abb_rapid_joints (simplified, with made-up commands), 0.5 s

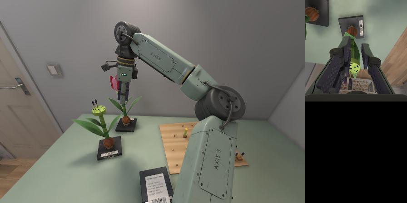R joints 21 113 -64 85 -58 107 -35, 633 253 340, -9 18 -98, -92 -39 2, 19. Torso joints 617. Base. Head 14 31. Camera 243 22 590, 83 21 -52, 24 -97 0
MoveAbsJ [21.3,113.0,-63.8,85.1,-58.4,107.1,-35.2], v10, fine, tool0;
g_MoveTo 18.8;
Set_torso [617.4];
Set_base [0.0,0.0,0.0];
Set_head [14.0,31.4];

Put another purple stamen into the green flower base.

MoveAbsJ [44.5,106.0,-61.3,101.6,-60.9,104.7,-28.9], v400, fine, tool0;
Set_base [-0.1,0.0,0.0];
Set_head [13.8,31.5];
